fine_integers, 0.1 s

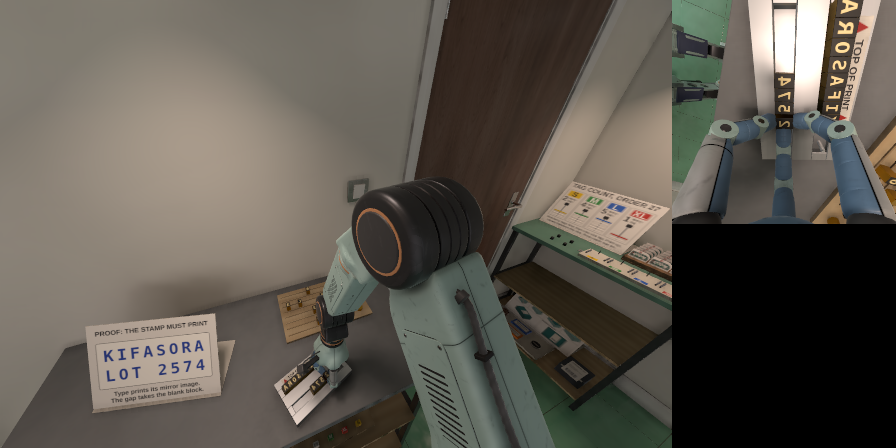R 360 81 38, -5 9 -99, 99 -16 -6, 11, tips 0 -17 145, 16 9 146, -4 2 145. Base. Camera 54 178 726, 80 -31 -52, -36 -93 0
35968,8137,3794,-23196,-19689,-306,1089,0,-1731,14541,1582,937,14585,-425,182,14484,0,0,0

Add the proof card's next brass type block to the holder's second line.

35715,8802,3661,-23195,-19700,-313,0,0,-896,14149,388,46,13890,491,-222,13954,-7,3,0
